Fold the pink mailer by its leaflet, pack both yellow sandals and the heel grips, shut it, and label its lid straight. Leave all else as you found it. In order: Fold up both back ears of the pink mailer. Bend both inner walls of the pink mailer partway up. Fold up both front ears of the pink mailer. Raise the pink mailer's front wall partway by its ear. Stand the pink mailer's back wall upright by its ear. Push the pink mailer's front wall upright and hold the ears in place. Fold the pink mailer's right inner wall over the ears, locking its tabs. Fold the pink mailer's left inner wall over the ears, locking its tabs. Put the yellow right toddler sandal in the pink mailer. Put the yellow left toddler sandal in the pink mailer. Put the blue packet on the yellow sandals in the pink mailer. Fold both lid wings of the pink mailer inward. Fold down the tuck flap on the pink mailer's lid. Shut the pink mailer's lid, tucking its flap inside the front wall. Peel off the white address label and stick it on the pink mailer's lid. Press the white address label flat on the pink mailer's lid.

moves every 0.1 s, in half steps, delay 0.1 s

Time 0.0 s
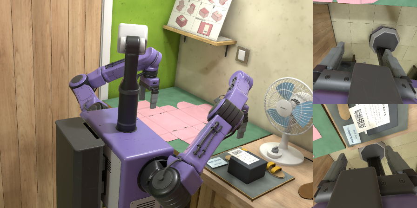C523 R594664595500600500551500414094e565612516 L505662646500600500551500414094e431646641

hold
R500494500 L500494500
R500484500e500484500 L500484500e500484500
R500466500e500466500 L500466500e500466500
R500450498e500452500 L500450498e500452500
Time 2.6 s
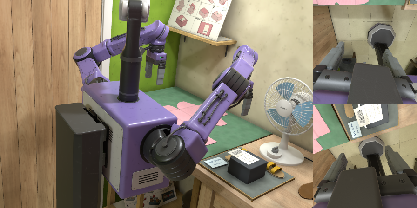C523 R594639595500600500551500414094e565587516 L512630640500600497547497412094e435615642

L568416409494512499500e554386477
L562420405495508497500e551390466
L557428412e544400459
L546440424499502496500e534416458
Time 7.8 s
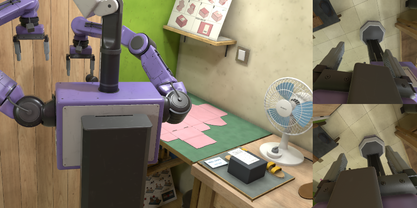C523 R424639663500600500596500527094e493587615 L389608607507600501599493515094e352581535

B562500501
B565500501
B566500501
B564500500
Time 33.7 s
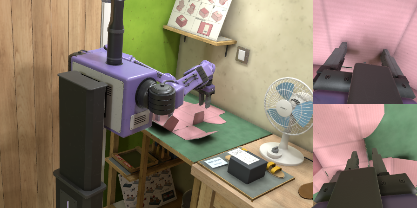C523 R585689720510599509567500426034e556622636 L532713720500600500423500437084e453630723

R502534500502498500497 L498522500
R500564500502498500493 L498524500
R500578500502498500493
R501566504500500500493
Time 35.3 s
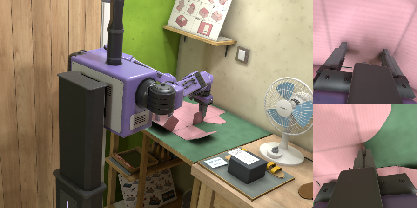C523 R584703719511599511568501426006e556627636 L532713720500600500423500437084e453629722

R470456469506500493500
R463448463508500492500
R458454460510500490500e524402458
R454462459511502488500
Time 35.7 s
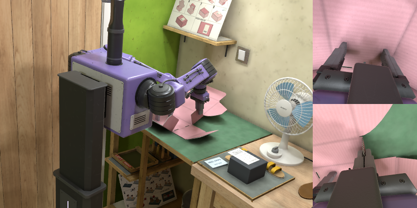C523 R577696712517597516568500427007e563608628 L532712720501600500422501437084e452629723

R452474456510502490500
R451486456508500492500 L500530500
R451502456508500492500
R450518458508500492500e467454499
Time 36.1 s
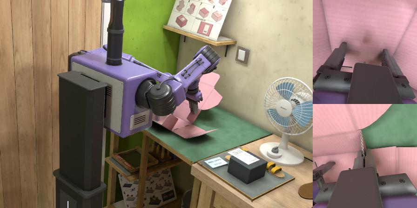C523 R568694704524594523568501426007e561594623 L532712719501600499421500439084e452630723

R459526464506500493500 L499530504
R463532473503498495500 L499526504
R471534481503498497497
R478536487501498496500
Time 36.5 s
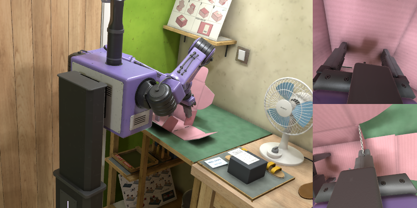C523 R561697698530591528567501426003e554588624 L532713719500600500421500438085e453630722

R486532491
hold
R498520502
hold
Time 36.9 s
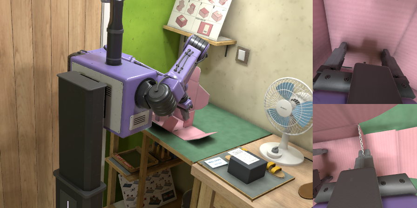C523 R559699696532590529567500426003e550587626 L532713719500600500421500438085e453630722

hold
hold
hold
R500520502 L499470504e488486506
R498522500e505510503 L499416504500494500500e480456508
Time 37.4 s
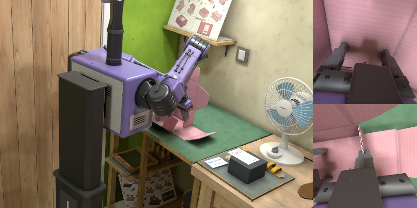C523 R559699696531590529567500426002e550587626 L531712719500600500422500438085e453630723

R496522499e506516510 L503366505500494498500e478430507
R498522500e510520510 L496356501e474424504
Re510520509 L465378500503496497500e444434512
R502520502497498505500 L428410502506498493503
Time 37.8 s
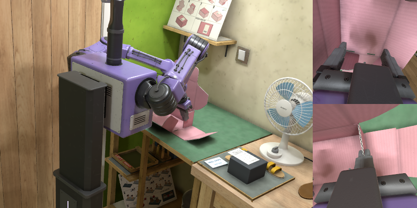C523 R559700696532590529567500426002e550587626 L529687719502600501424502436085e446617724

L390450506509498490500
L374484504511500488500
R502518502 L393530500509500490500e374520506
L427562498506500493500
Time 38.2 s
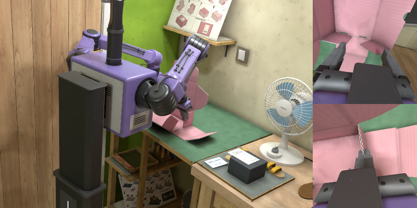C523 R559700696531590529567500426002e550587626 L510681719509599507424512436088e427613727

L469566503
L500544510
L518518519
R501518504 L527500525500500502500
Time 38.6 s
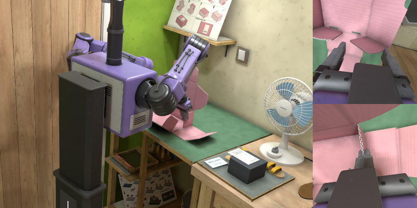C523 R559700695531590529567500426002e550587626 L504691719511599509425515436088e417618727

R501518504 L532492530500500502500
L538494533497500503500
L540500534497500503500
L541506536497500503500e541508501
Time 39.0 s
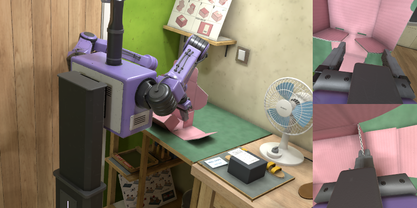C523 R559700695531590529567500426002e550587626 L510689724509599507424512436089e423617727

R503516503 L541512536498500502500e539514501
L539516536498500502500e535514500
L532520530
L525520524500500500500
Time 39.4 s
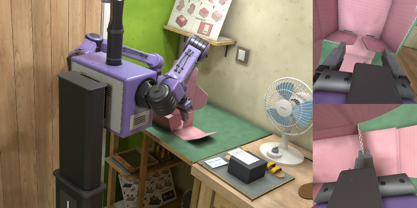C523 R559700695531591529568500426002e550587626 L516689729506600504424508436088e430618727

L515520516
hold
hold
R501516504
hold
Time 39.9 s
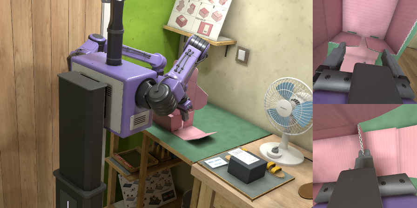C523 R559700695531591529568500426002e550587626 L519689731506600504424507436088e434618727

L503518507502500500500
L508522510499500504500
L513526513496500507500
L512532511492500508500
R503516505 L507536506491500510500
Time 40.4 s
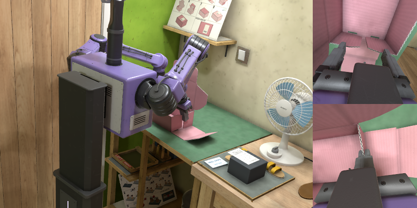C523 R559700695531591529567500426002e550587626 L520690732502600502424503435088e438619726

L502534502494500507500
hold
hold
R503524507498500502516
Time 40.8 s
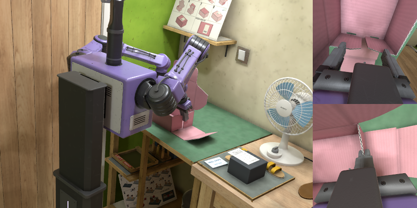C523 R559700695531591529568501426002e551587626 L521691732498600498424497436087e441619726

R503516505 L501530504
R503498505
R500446500e513470468
R505400497497500503500e523450442
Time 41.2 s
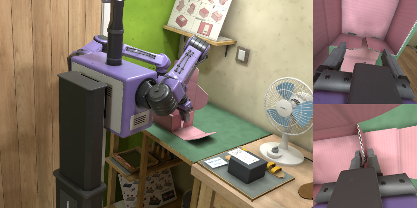C523 R559700696530591528567500426018e551586625 L521691733499600499424498436087e440619726

R520396466493500511500e550450413 L499530504500500500500
R537424428487500522503e573468394 L501532504502500498488
R551462395481502531500e593494380 L501532504502500498500
R560490378478502534500e596516376
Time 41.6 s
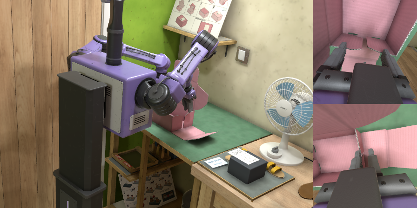C523 R563682687523594524567503426021e563579606 L521691733500600500424500436074e440619726

R570510374478500534500e587534378
R580520381479500530500e573544385
R594532392482500525500e560552399
R602544404486502517494e550556417
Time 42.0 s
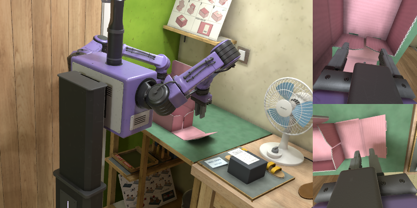C523 R576683664504599513566507425021e578586584 L521691733501600500424501436074e440619726

R593570425489502514500
R572594445491502510500
R539622474
R513630497e522562546
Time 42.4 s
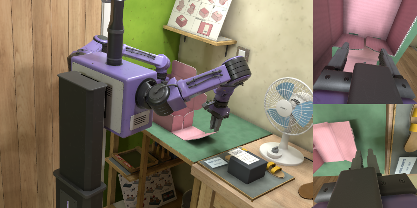C523 R591696650495600507565508424015e584596579 L522691733500600500423501436074e440619726

R497606512e514548546
R495568513e507532532
R498532510
hold
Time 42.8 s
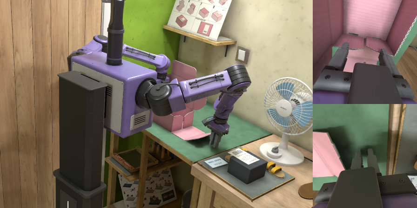C523 R591712651495600506565508424015e586603585 L522691733500600500423501436074e440619726

R501504504
hold
hold
hold
R483494523500498502500
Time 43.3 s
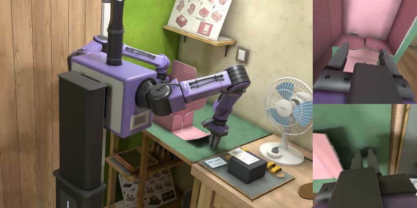C523 R591713651496600506565508424015e586603586 L522691733500600500423501436074e440619726

R464486543
R452478559502500502500
R451474563503500503500e488490536
R453470563503500505500e489492532
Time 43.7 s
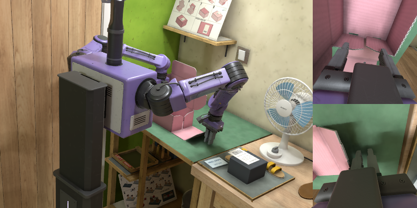C523 R583709659494600508565509424015e584601592 L522691733500600500423501436074e440619726

R456468560503500505500e488490528
R459460554506500508500e491488514
R461454553512500511500e499494496
R464446551521500517500e508498475
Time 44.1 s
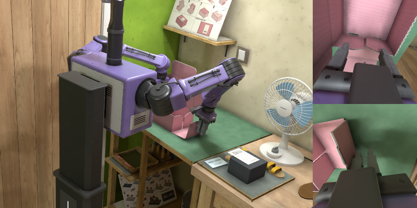C523 R575703668491599511565514425015e582599595 L522691733500600500423501436074e440619726

R464444549528500523500
R462452551533500528500
R461466553533500528522
R459484554527500525500
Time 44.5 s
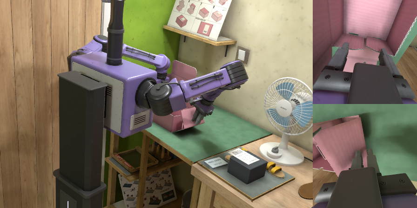C523 R567692678475592530560539430035e585601588 L522691733500600500423501436074e440619726

R459496554520500519521
R459504552512498511500
R462504551503498505500e493510539
R462504549498498500500e487502548
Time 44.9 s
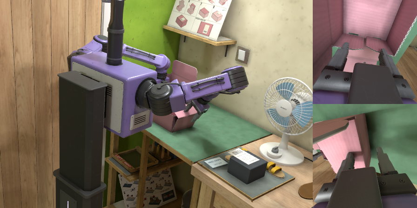C523 R560690686467586539556551435056e586605590 L522691733500600500423501436074e440619726

R465504547495500497500
R468510542491500494500
R476514535488500491500
R484524525481500485500
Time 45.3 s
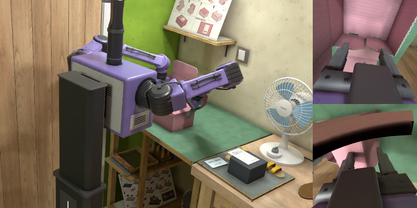C523 R553691694470589535558546433056e581603602 L522691733501600501423501436075e440619726

R492528517476500480503
R498532510473500475500
R500536508473500475500
R503540507476500478500
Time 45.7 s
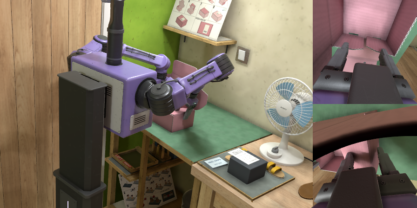C523 R551695696483596520563527427058e572599614 L522691733500600500423501436076e440619726

R503540505479500483500
R503544503481500485500e470516540
R506546501481500485496
R509548498485500486500
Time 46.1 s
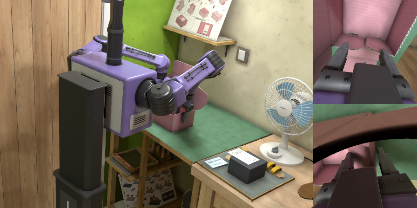C523 R551703696493599508565511425055e566602623 L522691733500600500423500436076e440619726

R512544494486500489493
R515532489485500486500
R520520484481500483492
R523514481478500481500
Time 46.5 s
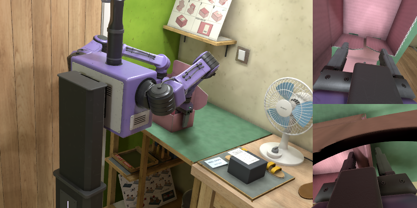C523 R553708694501600499565498424041e561604628 L522691733501600500423500436076e440619726

R523510481476500480484
R520512486481500483500
R514512491488500491490
R511518496
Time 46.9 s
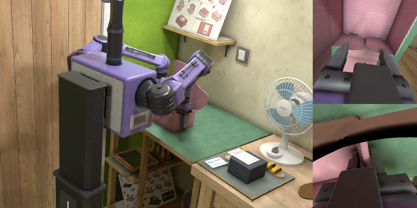C523 R555709691510599489564485425026e557604631 L522691733501600500424501436076e440619726

R509526498497498497500
R508534500e500524508
R506540499495498497495
R506542499
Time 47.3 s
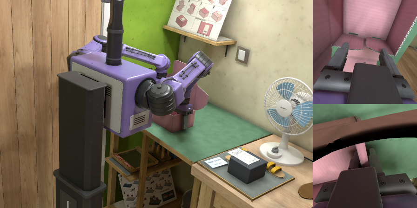C523 R556711691510599489564485425023e558606631 L522691733501600500424501436076e440619726

R506544499
hold
R506542501
hold
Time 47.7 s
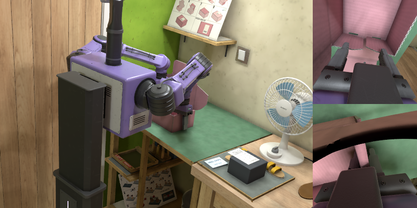C523 R556711691510599489564485425022e558607632 L521691733501600500424501436074e440619726

hold
R506524499
R506508499497498497510
R509496498497498497504
R507490497497498497507
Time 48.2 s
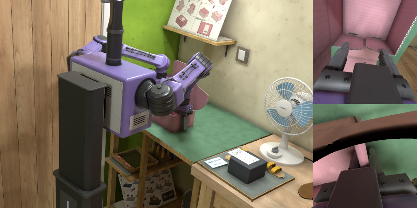C523 R556711691510599488564484425033e557606632 L521691733501600500424500436074e440619726

R507492497
R506496501 L499528506
R505500503500500500500
L499528504500500500507
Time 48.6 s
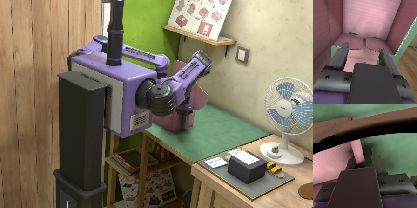C523 R556709690511599487564483425031e557604631 L521691733500600500424500436075e440619726

hold
hold
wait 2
R503504505
R503508505500500500487
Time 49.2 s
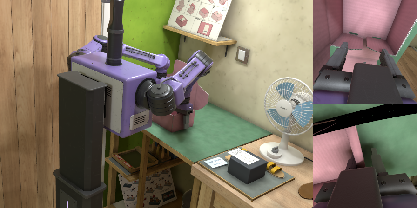C523 R556709690511599487564483425031e557604631 L521691733501600500424501436079e440619726

R503514505
R503520505
R506528501 L494530507
R506536501
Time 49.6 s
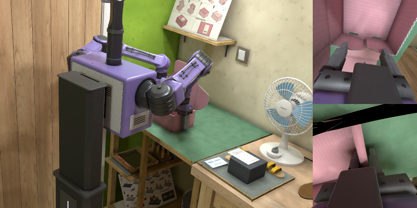C523 R556710690510599489564485425022e557605631 L522691733501600500424501435080e440619726

R506540499
R506544499
hold
hold
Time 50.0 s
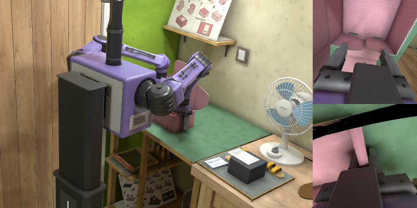C523 R556712690510599488564485424022e557606632 L522691733501600499424500435080e440619726

hold
hold
R508536502497498497500
hold
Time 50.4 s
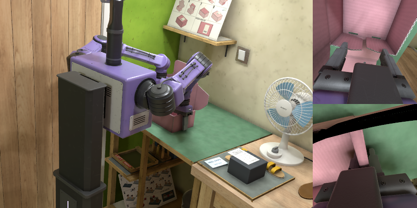C523 R556712690510599488564485424022e557606632 L521691733501600499424500435080e440619726

hold
hold
hold
L484480509502498500500e472488504
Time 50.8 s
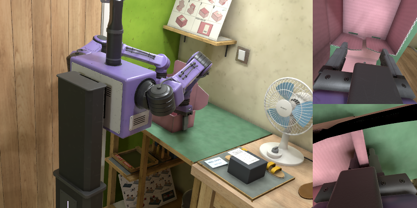C523 R556712690511599489564484424022e557606632 L521691733501600499424500435080e440619726

Re503524505 L466436513500490500500e454466504
L459426528500464500500e442462503
L456456541498438502485
R506538499 L460488550496420501500
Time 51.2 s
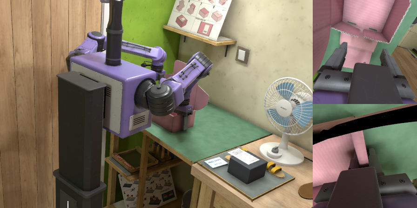C523 R556711690511599489564485424022e558606632 L513680735501600500438500421074e432614727

L461502555494416501478
L460506557494414501500
L461506555493414503487e466494498
L460506557493414503500e466498498
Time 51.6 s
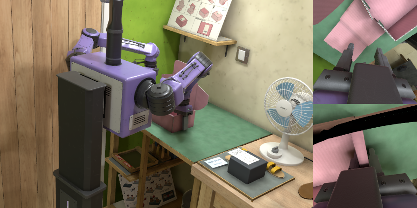C523 R556711690511599489564484424022e558606632 L505679744502600497490497401039e424611726

L457510562493416503486e466500498
L450520583496422501500e467504499
L441534606496430501494e473512500
L435546623496436501500e483522502
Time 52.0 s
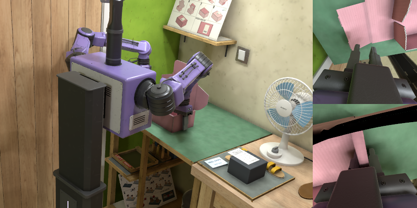C523 R556711690511599489564484424022e558606632 L494682758504600495540494409019e418612726

L440558620496444501496e497532505
L462590586498462502500
R504538499 L486622544500480502500
L506632512502492502500
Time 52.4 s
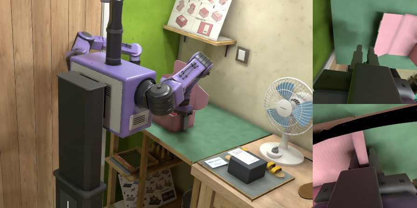C523 R556711690511599489564484424022e558606631 L485693773505600494563492423015e419617727

L515616497
L515578497
L512542501
L507516504
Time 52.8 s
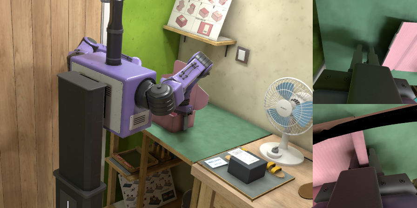C523 R556711690511599489564484424022e558606632 L486711773505600495565493424015e424624728

hold
hold
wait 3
L508508508
L510510509
